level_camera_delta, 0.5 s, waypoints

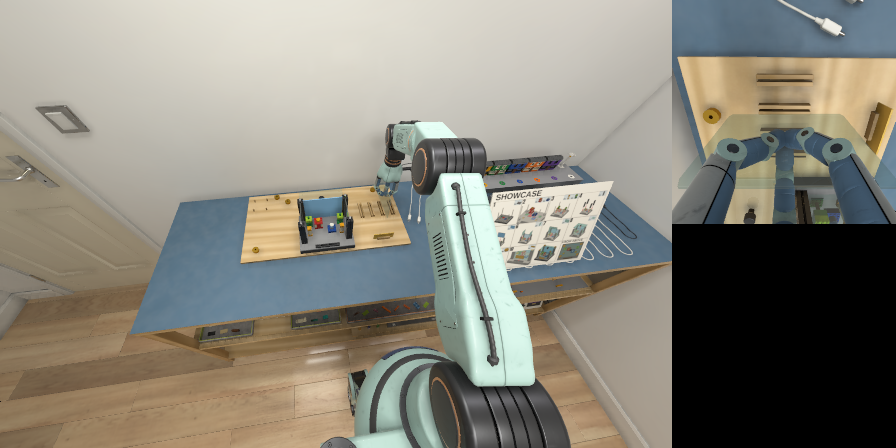R 200 653 652, 0 100 -1, -37 -1 -93, 0, tips 0 -5 146, 6 4 146, -9 6 146. Base. Head -7 53. Camera 764, 0 80 60, 100 0 0

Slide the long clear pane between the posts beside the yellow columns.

R479412484501516500509t500516491i482489486m521487486 B500500500
